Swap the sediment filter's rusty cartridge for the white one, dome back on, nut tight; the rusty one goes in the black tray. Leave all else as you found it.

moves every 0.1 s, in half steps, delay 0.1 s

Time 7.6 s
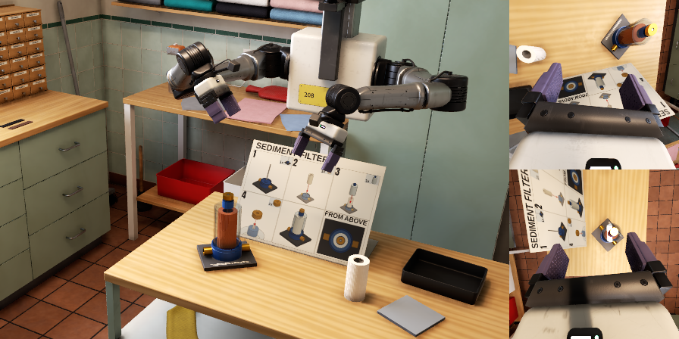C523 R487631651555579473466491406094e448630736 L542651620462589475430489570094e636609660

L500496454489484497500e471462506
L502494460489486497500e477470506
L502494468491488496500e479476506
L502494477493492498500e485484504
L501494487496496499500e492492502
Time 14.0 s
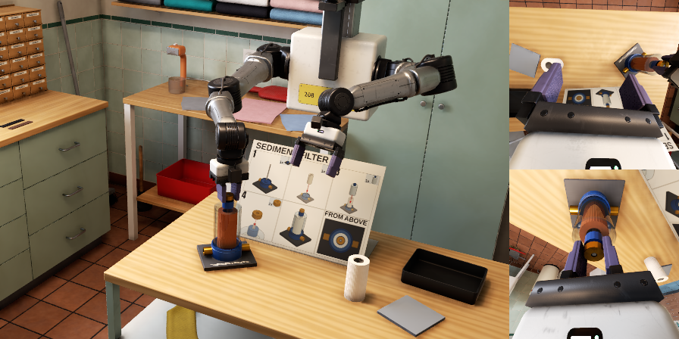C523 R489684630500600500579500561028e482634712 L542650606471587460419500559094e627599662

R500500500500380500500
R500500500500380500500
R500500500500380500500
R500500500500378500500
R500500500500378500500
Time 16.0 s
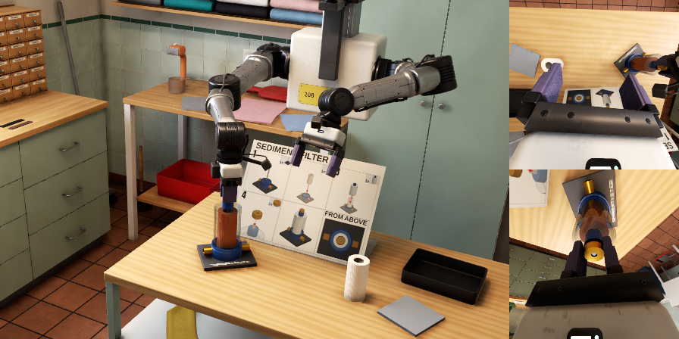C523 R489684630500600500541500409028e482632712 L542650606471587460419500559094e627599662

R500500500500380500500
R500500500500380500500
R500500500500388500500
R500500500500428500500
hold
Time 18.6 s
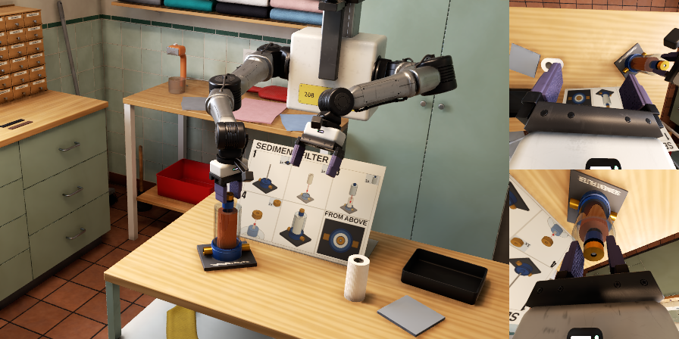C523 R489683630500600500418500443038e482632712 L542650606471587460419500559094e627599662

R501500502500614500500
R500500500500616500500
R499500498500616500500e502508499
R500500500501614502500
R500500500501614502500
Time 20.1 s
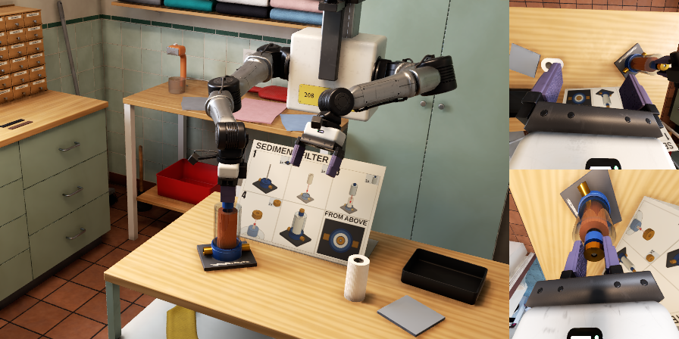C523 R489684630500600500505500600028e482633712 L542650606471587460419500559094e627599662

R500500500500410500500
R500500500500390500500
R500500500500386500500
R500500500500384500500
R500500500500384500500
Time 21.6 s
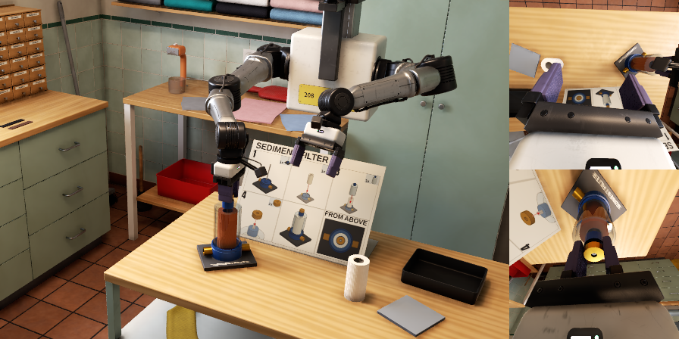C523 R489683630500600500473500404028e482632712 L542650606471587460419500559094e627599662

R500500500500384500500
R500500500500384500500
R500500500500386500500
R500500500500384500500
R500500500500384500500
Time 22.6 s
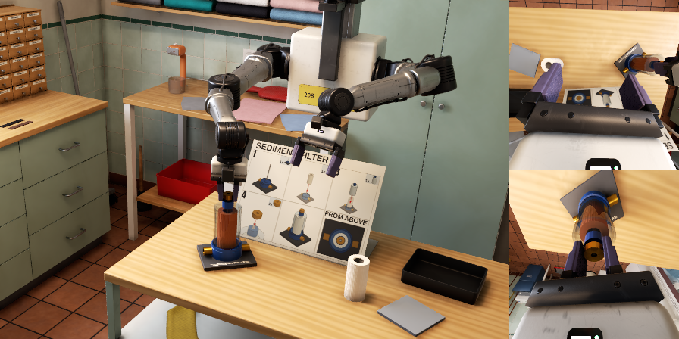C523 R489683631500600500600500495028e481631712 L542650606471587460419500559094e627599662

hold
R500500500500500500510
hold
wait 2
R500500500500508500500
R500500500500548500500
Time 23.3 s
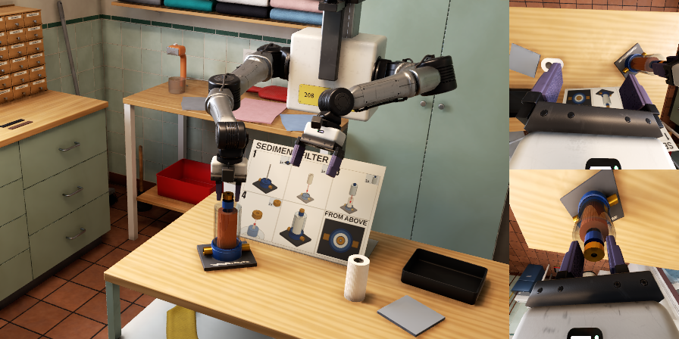C523 R489683631500600500600500495038e481631712 L542650606471587460419500559094e627599662

R500500500500590500500
R500500500500612500500
R500500500500616500500
R500500500500616500500
R500500500500614500500
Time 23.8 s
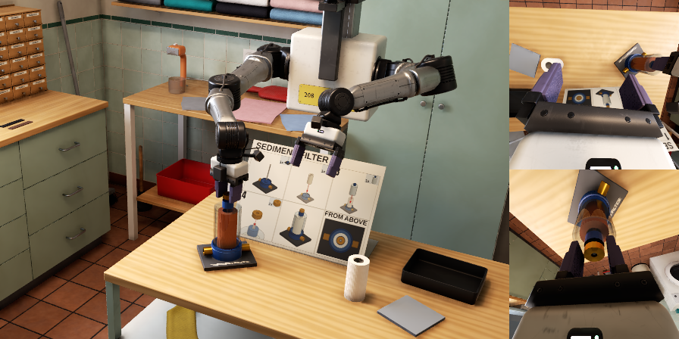C523 R489683631500600500568500427038e482632712 L542650606471587460419500559094e627599662

R500500500500616500500
R500500500500614500500
R500500500500616500500
R500500500500616500500
R500500500500614500500
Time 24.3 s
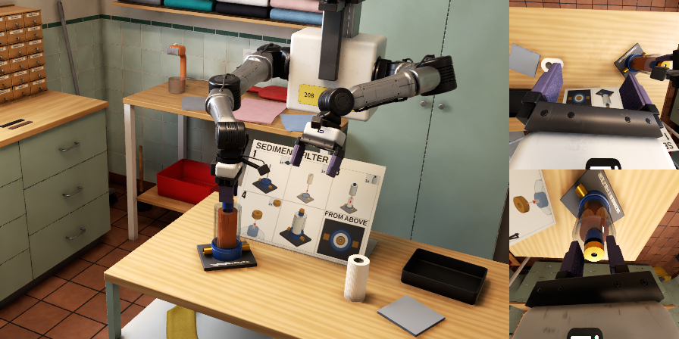C523 R489683630500600500469500405038e482632712 L542650606471587460419500559094e627599662

R500500500500614500500
R500500500500616500500
R500500500500616500500
R500500500500614500500
R500500500500614500500
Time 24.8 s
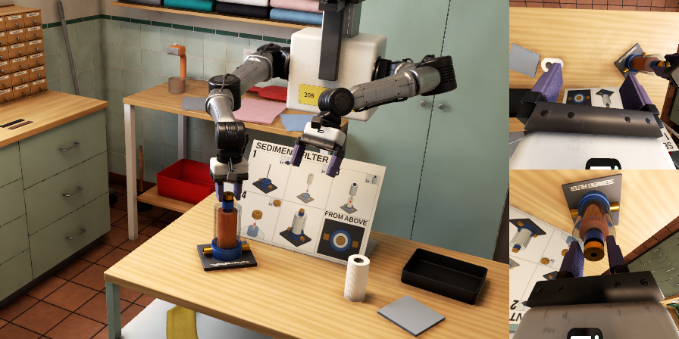C523 R489683630500600500402500482038e482632712 L542650606471587460419500559094e627599662

R500500500500614500500
R500500500501616502500
R500500500501616502500
R500500500500616500500
R500500500500614500500
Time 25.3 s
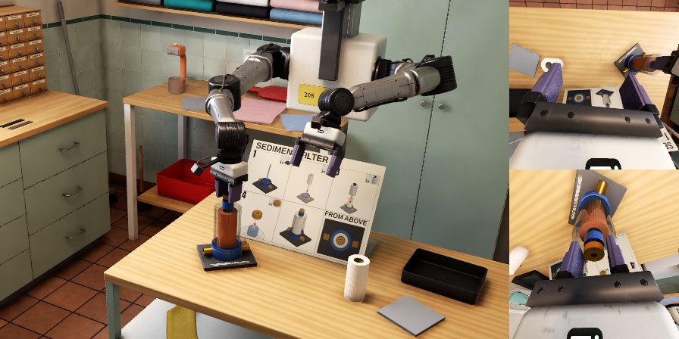C523 R489683630500600500445500584038e482632712 L542650606471587460419500559094e628599662

R500500500500608500478e501510502
R500500500500568500500
R500500500500524500500
hold
hold
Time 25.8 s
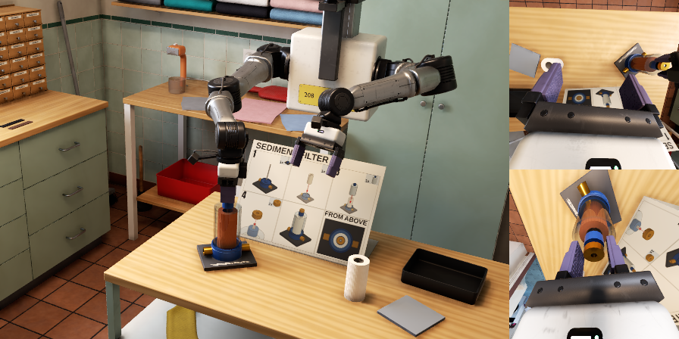C523 R489683631500600500505500600038e482633712 L542650606471587460419500559094e627599662

hold
hold
hold
R500500500500492500500
R500500500500452500500
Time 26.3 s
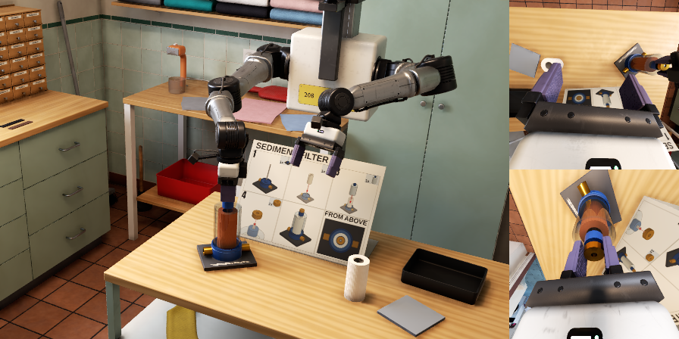C523 R489683630500600500502500600028e482633712 L542650606471587460419500559094e627599662

R500500500500410500500
R500500500500390500500
R500500500500386500500
R500500500500384500500
R500500500500384500500
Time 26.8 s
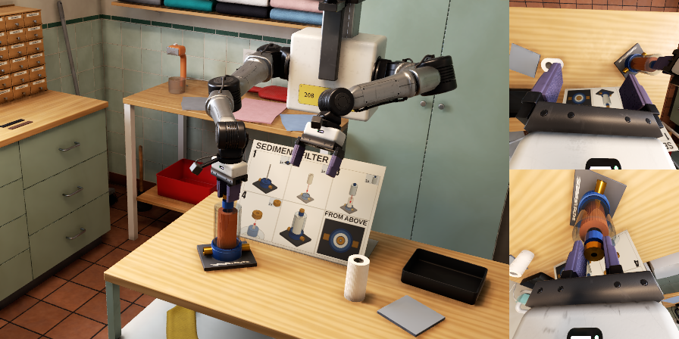C523 R489683630500600500419500559028e482633712 L542650606471587460419500559094e627599662

R500500500500386500500
R500500500500386500500
R500500500500384500500
R500500500500384500500
R500500500500384500500
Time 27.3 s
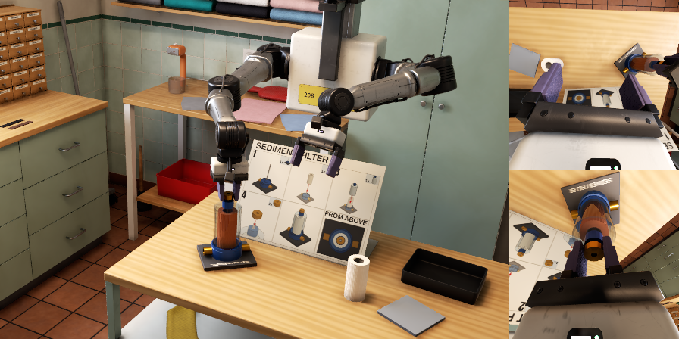C523 R489683630500600500405500468028e482632712 L542650606471587460419500559094e627599662

R500500500500384500500
R500500500500386500500
R500500500500386500500
R500500500500384500500
R500500500500384500500
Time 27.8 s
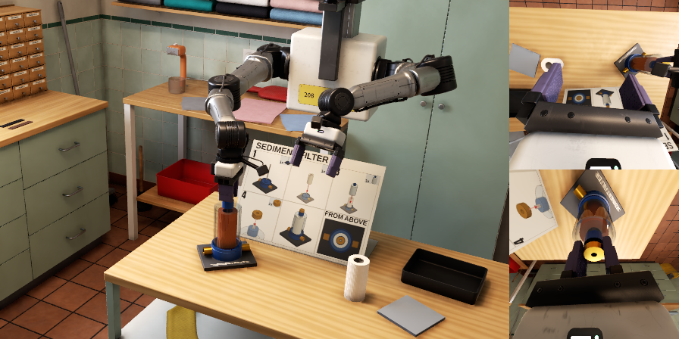C523 R489683630500600500483500402028e481632712 L542650606471587460419500559094e627599662

R500500500500384500500
R500500500500384500500
R500500500500386500500
R500500500500386500500
R500500500500384500500
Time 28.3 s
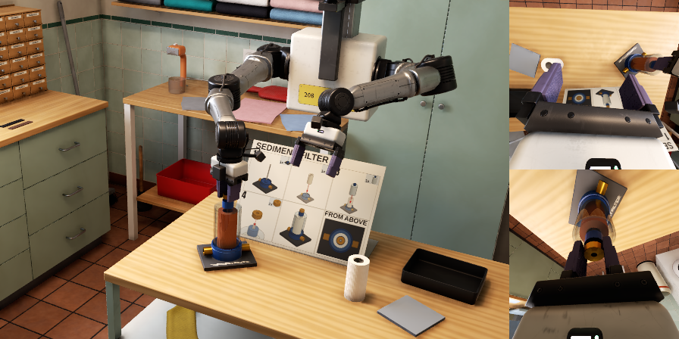C523 R489683630500600500578500438028e481632712 L542650606471587460419500559094e627599662

R500500500500392500500
R500500500500432500500
hold
R500500500500496500500
hold
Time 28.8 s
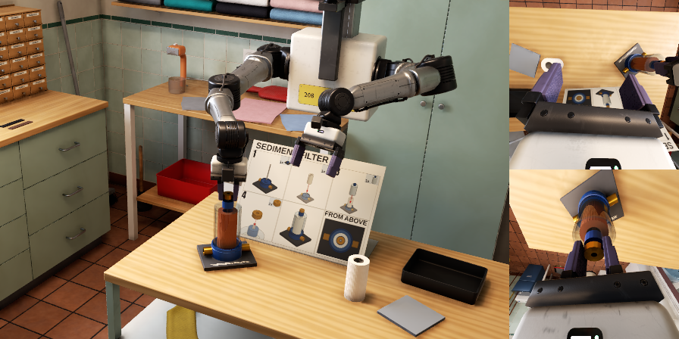C523 R489683630500600500600500495028e481631712 L542650606471587460419500559094e627599662

hold
R500500500500500500510
hold
hold
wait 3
R500500500500508500500
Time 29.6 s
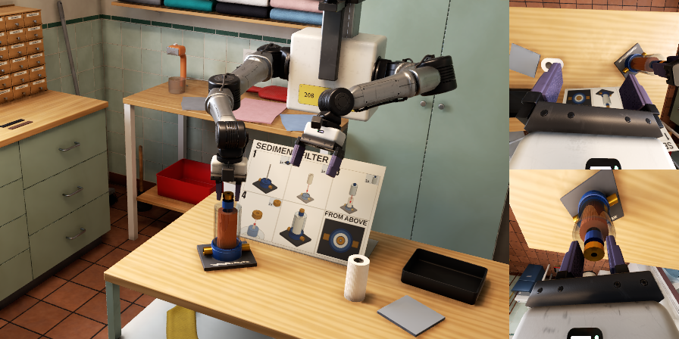C523 R489683630500600500600500495038e481631712 L542650606471587460419500559094e627599662

R500500500500546500500
R500500500500588500500
R500500500500610500500
R500500500500614500500
R500500500500614500500
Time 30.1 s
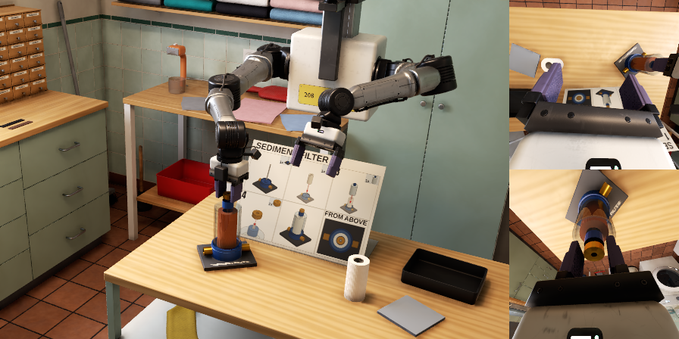C523 R489683630500600500577500436038e481631712 L542650606471587460419500559094e627599662

R500500500500614500500
R500500500500614500500
R500500500500614500500
R500500500500614500500
R500500500500614500500
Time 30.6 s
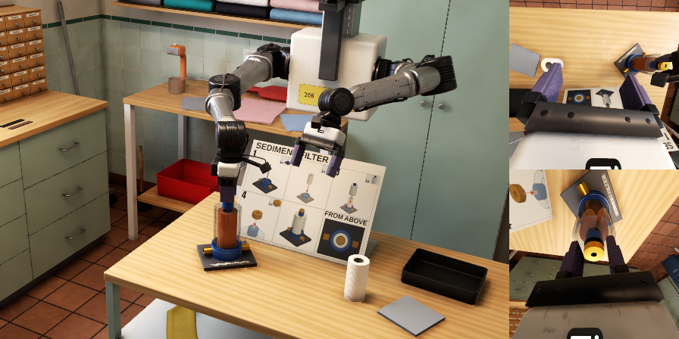C523 R489683630500600500482500402038e482632712 L542650606471587460419500559094e627599662

R500500500500614500500
R500500500500614500500
R500500500500614500500
R500500500500614500500
R500500500500612500500
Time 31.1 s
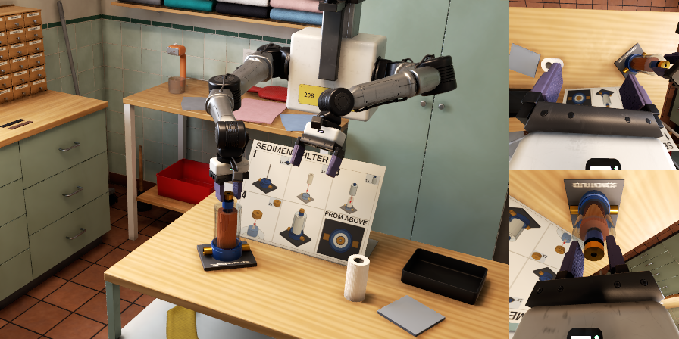C523 R489683630500600500405500468038e482632712 L542650606471587460419500559094e627599662

R500500500500612500500
R500500500500614500500
R500500500500614500500
R500500500500614500500
R500500500501614502500
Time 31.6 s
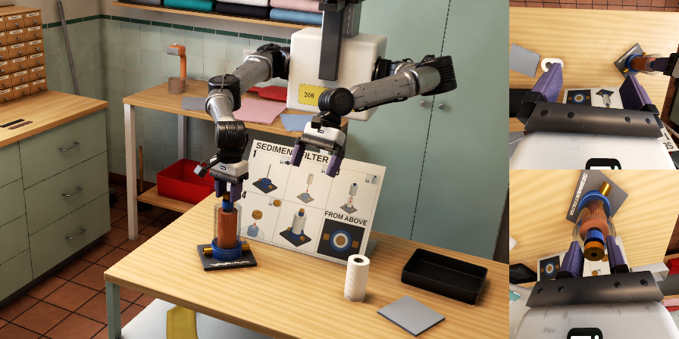C523 R489683630501600500425500566038e482632712 L542650606471587460419500559094e627599662

R500500500501614502500
R500500500500614500500
R500500500500614500500
R500500500500612500500
R500500500500614500500
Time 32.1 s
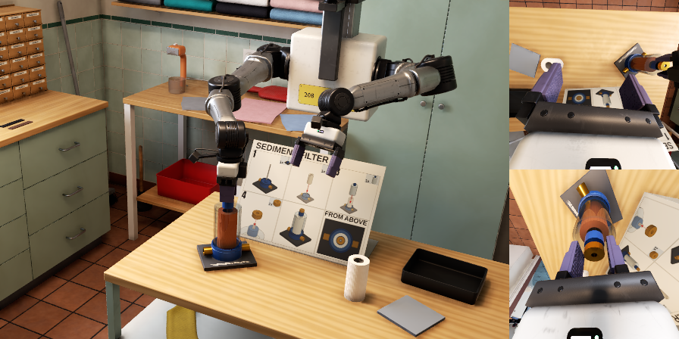C523 R489683630500600500522500598038e482632712 L542650606471587460419500559094e627599662

R501500502500606500478
R500500500500568500500
R500500500
hold
hold
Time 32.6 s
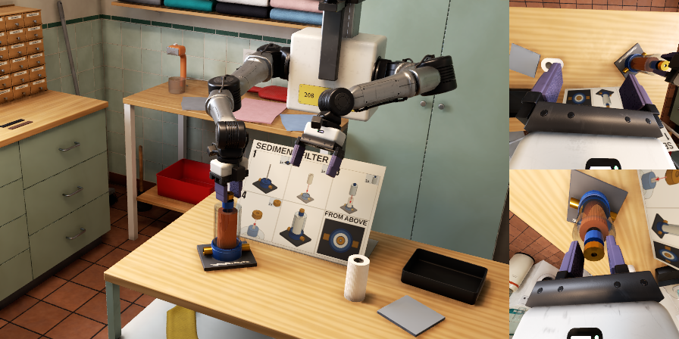C523 R489683630500600500574500567035e482633712 L542650606471587460419500559094e627599662

hold
hold
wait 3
R500500500500454500500
R500500500500406500500
R500500500500388500500
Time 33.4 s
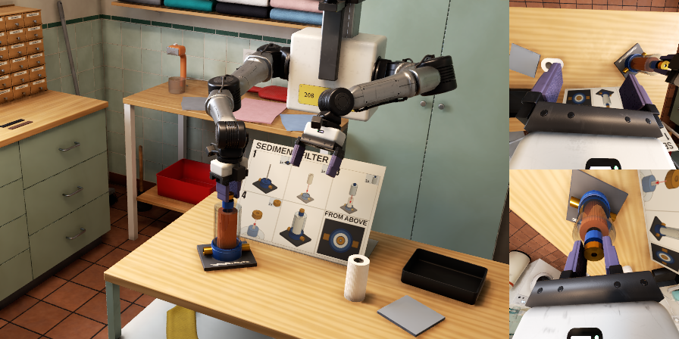C523 R489683630500600500564500577028e482633712 L542650606471587460419500559094e627599662

R500500500500388500500
R500500500500386500500
R500500500500386500500
R500500500500386500500
R500500500500386500500
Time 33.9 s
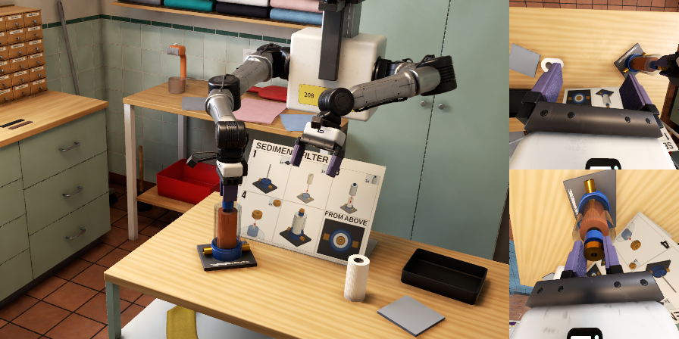C523 R489683630500600500466500594028e482632712 L542650606471587460419500559094e627599662

R500500500500386500500
R500500500500386500500
R500500500500386500500
R500500500500386500500
R500500500500386500500
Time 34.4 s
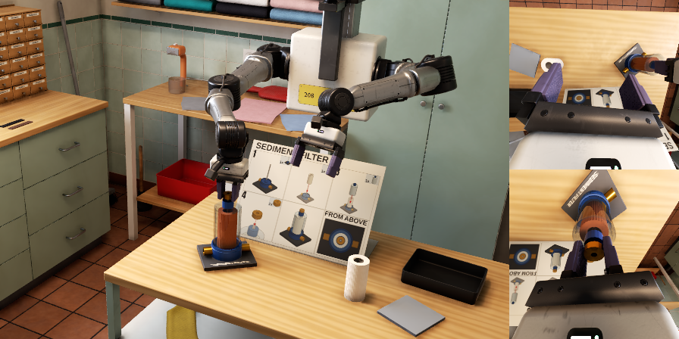C523 R489683630500600500401500516028e481632712 L542650606471587460419500559094e627599662

R500500500500386500500
R500500500500386500500
R500500500500386500500
R500500500500386500500
R500500500500386500500
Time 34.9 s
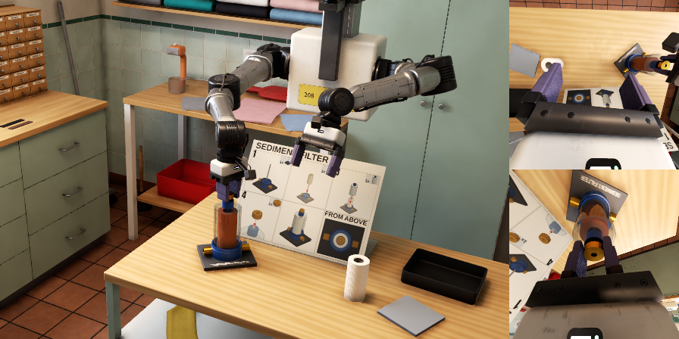C523 R489683630500600500437500422028e481631712 L542650606471587460419500559094e627599662

R500500500500386500500
R500500500500386500500
R500500500500386500500
R500500500500386500500
R500500500500386500500
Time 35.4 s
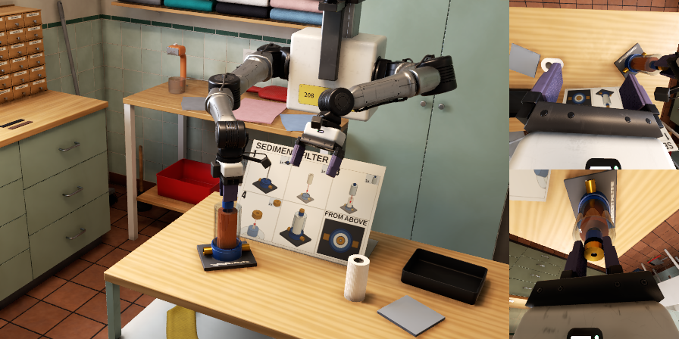C523 R489683630500600500537500407028e481631712 L542650606471587460419500559094e627599662

R500500500500386500500
R500500500500386500500
R500500500500394500500
R500500500500434500500
R500500500500476500500
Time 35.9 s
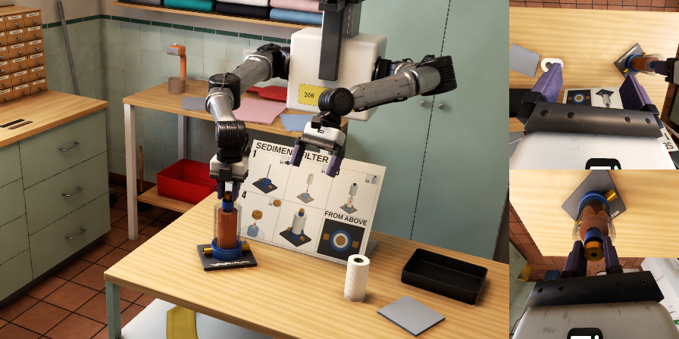C523 R489683630500600500599500485028e482631712 L542650606471587460419500559094e627599662

hold
hold
R500500500500500500510
hold
hold
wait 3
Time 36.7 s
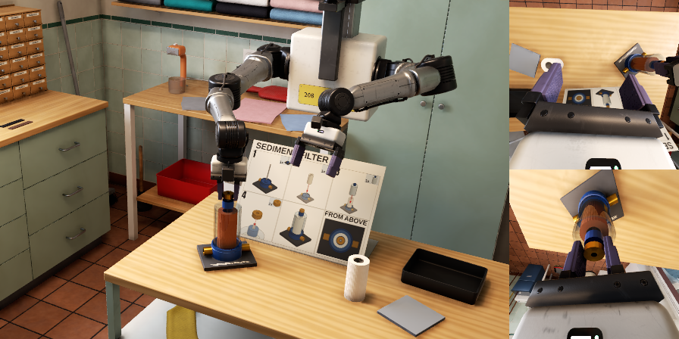C523 R489683630500600500600500496035e482631712 L542650606471587460419500559094e627599662

R500500500500508500500
R500500500500546500500
R500500500500590500500
R500500500500610500500
R500500500500614500500
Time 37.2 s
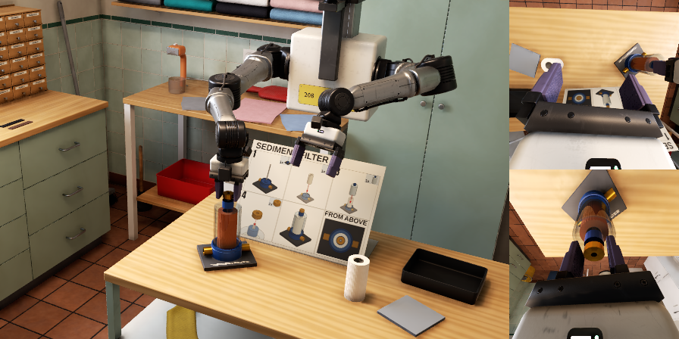C523 R489683630500600500593500463038e482631712 L542650606471587460419500559094e627599662

R500500500500614500500
R500500500500614500500
R500500500500614500500
R500500500500614500500
R500500500500612500500
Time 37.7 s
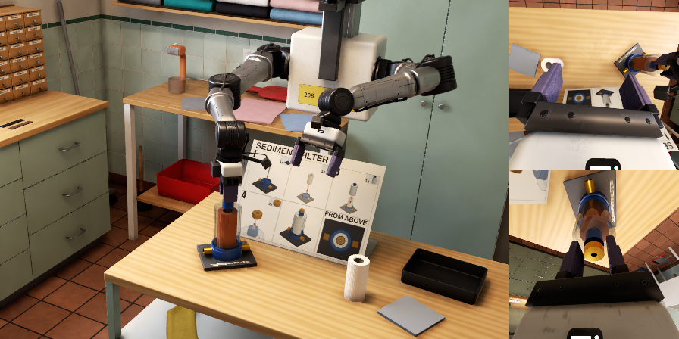C523 R489683630500600500513500401038e482631712 L542650606471587460419500559094e627599662

R500500500500614500500
R500500500500614500500
R500500500500614500500
R500500500500614500500
R500500500500614500500e500508500
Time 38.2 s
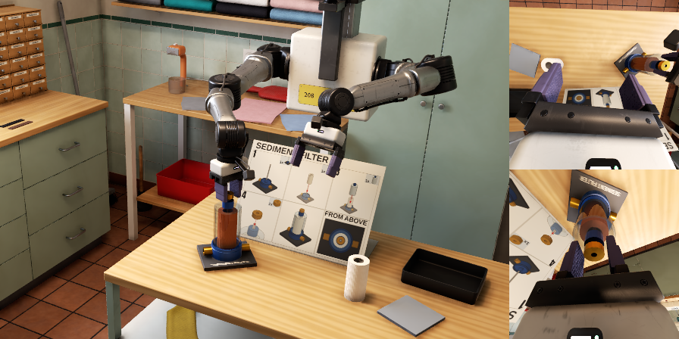C523 R489683630500600500420500440038e482631712 L542650606471587460419500559094e627599662

R500500500500612500500
R500500500500614500500
R500500500500614500500
R500500500500614500500
R500500500500614500500
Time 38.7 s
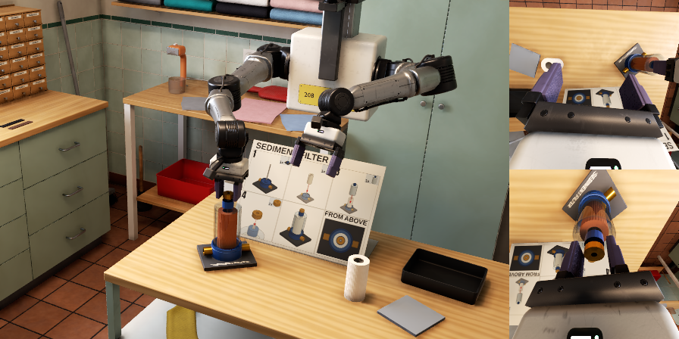C523 R489683630500600500408500540038e482632712 L542650606471587460419500559094e627599662

R500500500500614500500
R500500500500612500500
R500500500500614500500
R500500500502614499500
R500500500502614499500
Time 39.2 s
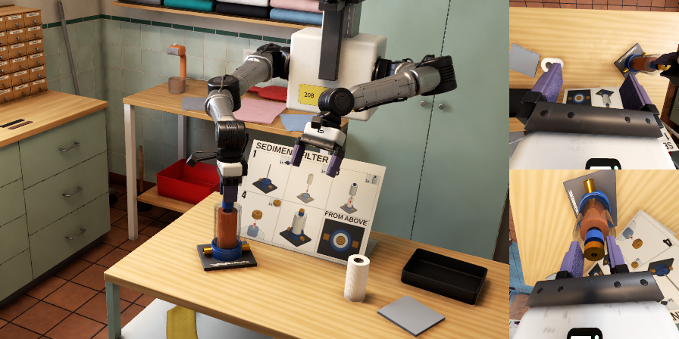C523 R489683630500600499501501600038e482633712 L542650606471587460419500559094e627599662

R500500500500614500500
R501500502500606500478
R501500502500566500500
R500500500500524500500
hold
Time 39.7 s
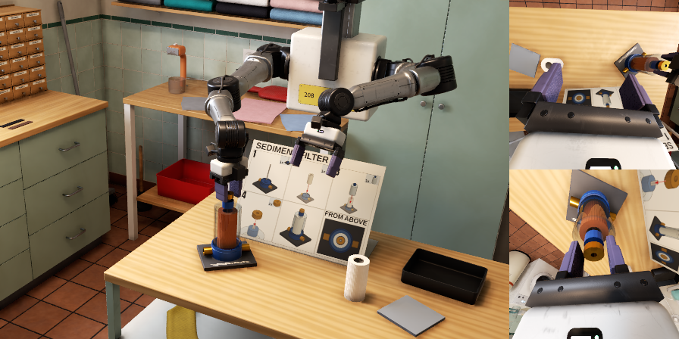C523 R489683631500600500573500568038e481633712 L542650606471587460419500559094e627599662

hold
hold
hold
hold
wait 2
R500500500500452500500
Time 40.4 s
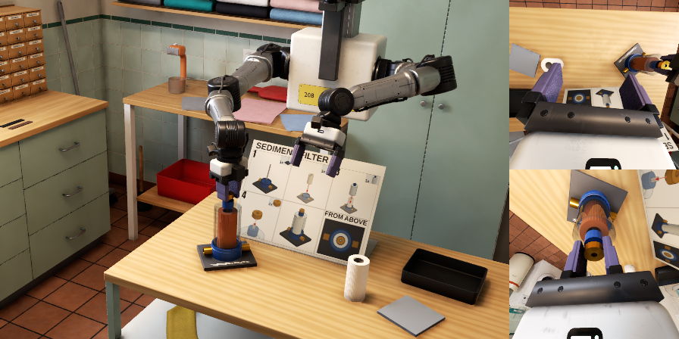C523 R489683630500600500574500567028e481633712 L542650606471587460419500559094e627599662

R500498500500406500500
R500498500500388500500
R500498500500388500500
R500498500500386500500
R500498500500386500500
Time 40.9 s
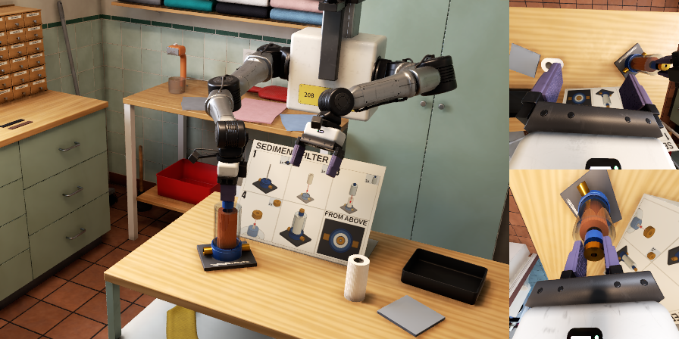C523 R489683630500600500497500600028e482633712 L542650606471587460419500559094e627599662

R500498500500386500500
R500498500500386500500
R500498500500386500500
R500498500500386500500
R500496500500386500500
